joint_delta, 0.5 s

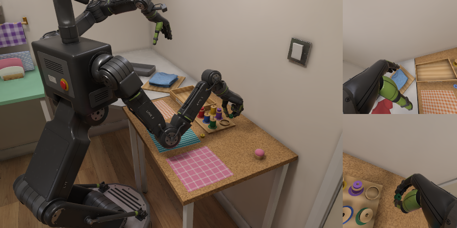R joints 17 25 22 110 3 -99 22, 447 -486 105, 1 -2 -100, 72 -70 2, 13, tips 15 30 124, 24 57 125, 7 60 125, -10 42 58, -22 41 53. L joints 111 7 -80 89 73 -98 79, 480 -63 366, 0 0 -100, -100 0 0, 96, tips 15 12 123, 21 -106 124, 4 -106 125, -13 -107 122, -28 -104 102. Torso joints 398. Base. Camera -513 -910 731, 66 53 -52, 62 -78 -1

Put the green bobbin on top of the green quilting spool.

R455452446609507469489487t500506499i500498499m500496499r500500500l500500500 L500499500499500500500500 B500500500
